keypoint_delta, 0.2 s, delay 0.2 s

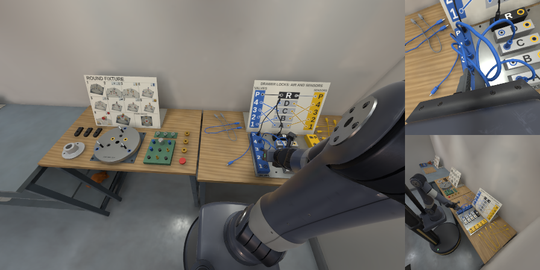R 311 565 347, 5 79 61, 100 -1 -6, 12. Base. Camera 662, 0 78 63, 100 0 0

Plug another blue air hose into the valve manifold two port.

R499508500513499500489500501 B500500500
